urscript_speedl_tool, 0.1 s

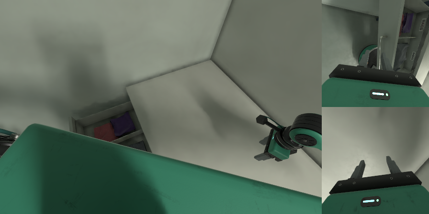R 405 545 144, 0 100 1, 59 -1 81, 66. L -578 675 93, 44 83 35, 82 -53 21, 36. Base. Head 14 57. Camera 1480, 0 84 54, 100 0 0

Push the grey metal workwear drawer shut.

speedl(in_tool([0.000, 0.000, 0.000, 0.00, 0.00, 0.00]), a=5) # right
rq_move(103) # right
speedl(in_tool([-0.110, 0.063, 0.033, -0.43, -0.23, -0.34]), a=5) # left
rq_move(171) # left
set_base([0.000, 0.000, 0.00])
set_head([0.00, 0.00])
